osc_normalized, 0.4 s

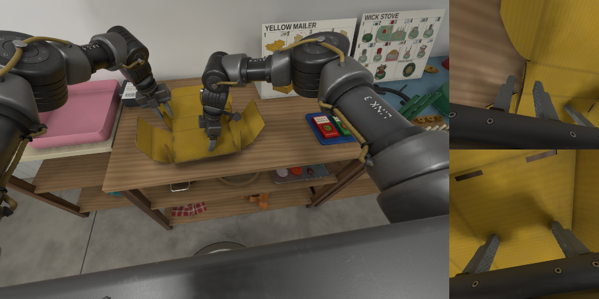R 563 -11 16, -1 17 -98, -100 -8 0, 86. L 679 150 59, 1 -19 -98, 8 -98 19, 31. Base. Head -8 55. Camera 118 -10 569, 57 -8 -82, -14 -99 0

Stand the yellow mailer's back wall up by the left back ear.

[0.000, 0.000, 0.000, 0.000, 0.000, 0.000, -0.56, 0.000, 0.001, -0.015, -0.007, 0.002, 0.000, 0.44, 0.000, 0.000, 0.000, 0.000, 0.000]
